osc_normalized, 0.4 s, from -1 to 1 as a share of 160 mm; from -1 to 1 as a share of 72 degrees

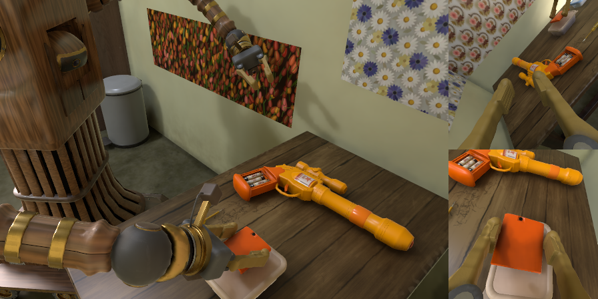R 577 -403 88, 60 57 -56, 69 -72 0, 62. L 616 58 204, 35 -90 -24, -88 -23 -41, 28. Camera 570 -762 521, -6 83 -55, 100 6 -1

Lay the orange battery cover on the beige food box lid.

[-0.002, -0.027, -0.036, 0.001, 0.005, 0.002, -0.04, 0.000, 0.000, 0.000, 0.000, 0.000, 0.000, 0.44]
